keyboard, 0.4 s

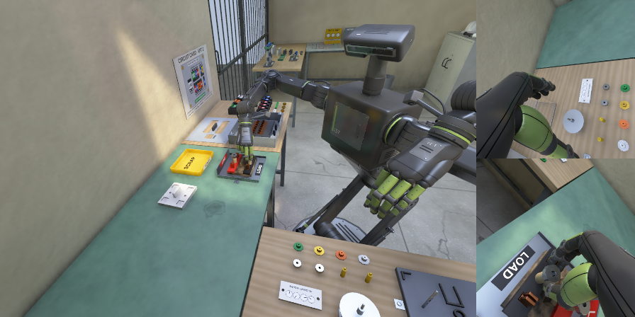R 2 608 876, -2 100 0, -7 0 -100, 22, tips 16 30 124, 24 67 126, 6 66 126, -10 42 56, -22 41 51. L 297 366 342, 0 100 0, 93 0 36, 96, tips 15 12 123, 21 -106 124, 4 -106 125, -13 -107 122, -28 -104 102. Base. Camera 1537, -5 58 81, 100 8 0

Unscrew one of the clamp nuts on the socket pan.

R> a1 f1 q42 x15 index 0 -1 0 middle 0 -1 0 L> s1
